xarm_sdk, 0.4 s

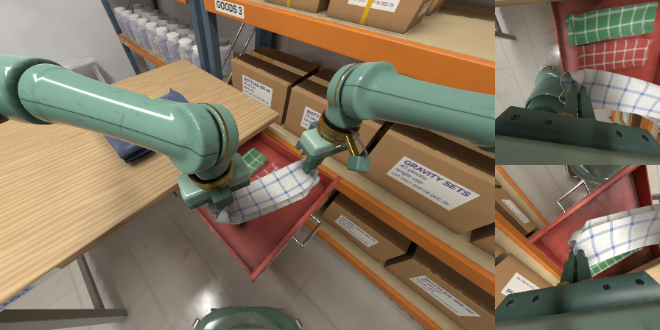R 465 -152 889, 5 10 -99, -41 91 7, 4. L 375 54 888, 10 -1 -100, 42 -91 5, 4. Base. Head 0 52. Camera 192 0 1249, 61 0 -79, 0 -100 0
right.set_servo_cartesian([464.7, -152.0, 888.8, 176.1, 4.8, -156.2])
right.set_gripper_position(29)
left.set_servo_cartesian([374.8, 53.9, 888.0, 176.9, -4.7, 24.9])
left.set_gripper_position(31)
base.move(0.0, 0.0, 0.0)
head.move(0.0, 52.1)

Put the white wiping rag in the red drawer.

right.set_servo_cartesian([502.0, -177.9, 846.4, 176.2, 5.2, -141.6])
right.set_gripper_position(45)
left.set_servo_cartesian([361.7, -1.3, 845.7, 176.8, -4.9, 39.4])
left.set_gripper_position(18)
base.move(-0.1, 0.1, 0.0)
head.move(-0.1, 52.1)
